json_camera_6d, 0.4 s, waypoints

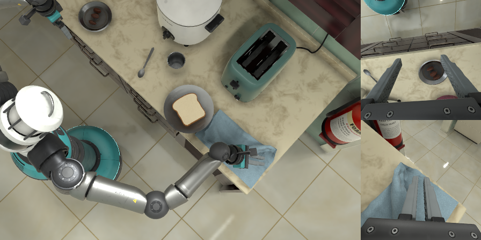R 301 153 1325, 75 20 63, -8 97 -22, 10. L -435 -337 1290, -1 20 98, -69 -71 14, 80. Camera 2188, 1 -20 -98
{"right": {"position": [0.301, 0.153, 1.325], "rotation": [0.658, -0.114, -0.744, -0.078, 0.973, -0.218], "gripper": 0.010}, "left": {"position": [-0.435, -0.337, 1.290], "rotation": [-0.725, 0.674, -0.142, -0.689, -0.711, 0.141], "gripper": 0.080}}

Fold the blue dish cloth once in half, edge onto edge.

{"right": {"position": [0.309, 0.138, 1.365], "rotation": [0.656, -0.035, -0.754, -0.110, 0.984, -0.142], "gripper": 0.024}, "left": {"position": [-0.435, -0.336, 1.290], "rotation": [-0.725, 0.674, -0.142, -0.689, -0.711, 0.140], "gripper": 0.080}}
